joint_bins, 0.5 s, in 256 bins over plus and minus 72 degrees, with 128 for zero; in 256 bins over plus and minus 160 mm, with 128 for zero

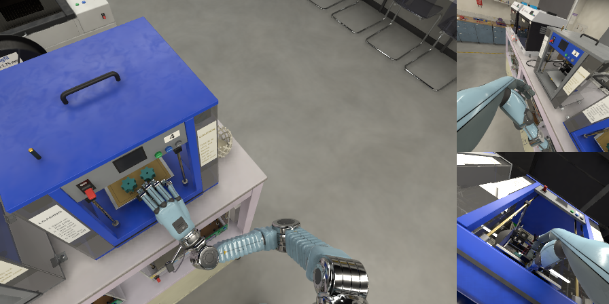R joints 10 33 -16 116 -74 -63 79, 539 -348 39, 74 -58 -34, 27 -21 94, 8, tips 16 78 127, 25 102 127, 6 101 128, -11 99 123, -28 99 106. L joints 105 69 -50 112 -91 90 -51, 473 61 264, 15 -78 -61, -81 -45 38, 108, tips 16 -23 126, 25 -155 127, 7 -155 127, -11 -156 122, -28 -156 103. Torso joints 703. Camera 271 -53 840, 7 -51 -86, -99 -17 2

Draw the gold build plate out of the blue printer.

128 128 128 128 128 128 128 0 130 148 119 127 115 125 128 121 126 128 128 127 128 128 128 128 128 128 128 128 128 128 255 128 128 128 128 128 128 128 128 128 128 128 128 128 128 128 128
